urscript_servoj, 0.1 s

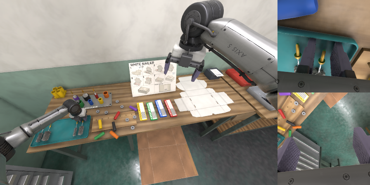R joints 110 5 -87 61 -75 103 -121, 582 19 491, 0 0 -100, 0 -100 0, 94. L joints -6 66 -11 93 65 -75 -138, 364 566 23, 0 0 -100, 57 -82 0, 28. Torso joints 395. Camera 230 32 741, 59 27 -76, 42 -91 0
servoj([1.9123, 0.0851, -1.5134, 1.0720, -1.3070, 1.8042, -2.1138]) # right
rq_move(0) # right
servoj([-0.1093, 1.1603, -0.1947, 1.6150, 1.1311, -1.3040, -2.4133]) # left
rq_move(178) # left
set_torso([0.395])

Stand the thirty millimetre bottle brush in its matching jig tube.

servoj([1.9121, 0.0856, -1.5133, 1.0729, -1.3068, 1.8041, -2.1133]) # right
servoj([-0.1065, 1.1574, -0.1977, 1.6123, 1.1303, -1.3054, -2.4145]) # left
rq_move(254) # left
